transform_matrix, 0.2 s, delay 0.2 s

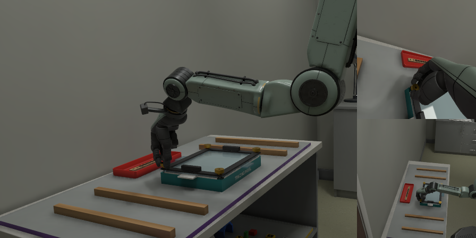R 583 -218 79, 1 0 -100, 53 -85 0, 15, tips 18 38 148, 31 71 149, 7 74 149, -14 51 67. Base. Camera 274 880 370, 23 -96 -15, -97 -22 -6
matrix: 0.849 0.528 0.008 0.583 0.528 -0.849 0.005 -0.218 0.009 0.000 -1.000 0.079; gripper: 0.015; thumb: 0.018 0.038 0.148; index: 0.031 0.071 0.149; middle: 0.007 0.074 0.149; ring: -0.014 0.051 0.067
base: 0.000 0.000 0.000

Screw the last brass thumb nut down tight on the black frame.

matrix: 1.000 -0.026 0.001 0.584 -0.026 -1.000 0.002 -0.219 0.001 -0.002 -1.000 0.078; gripper: 0.001; thumb: 0.021 0.054 0.144; index: 0.030 0.065 0.148; middle: 0.007 0.068 0.146
